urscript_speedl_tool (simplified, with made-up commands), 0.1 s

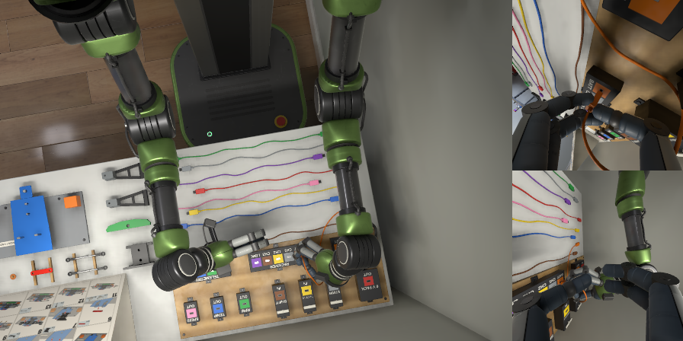R 26 1246 -60, 91 25 32, 22 -97 13, 14, tips 0 -16 129, 12 15 130, -12 15 130. L 112 1355 -118, -60 79 13, 34 40 -85, 0, tips 0 3 125, 12 -13 132, -12 2 125. Base. Camera 1401, 0 100 8, 100 0 0

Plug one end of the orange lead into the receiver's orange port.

right: speedl(in_tool([0.000, 0.000, 0.000, 0.00, 0.00, 0.00]), a=5)
right: rq_move(226)
right: set_thumb([0.000, 0.000, 0.000])
right: set_index([0.000, 0.000, 0.000])
right: set_middle([0.000, 0.000, 0.000])
left: speedl(in_tool([0.012, 0.013, 0.028, 0.00, 0.00, 0.00]), a=5)
left: rq_move(255)
left: set_thumb([0.000, 0.003, 0.010])
left: set_index([0.000, 0.000, 0.000])
left: set_middle([0.000, 0.000, 0.000])
set_base([0.000, 0.000, 0.00])
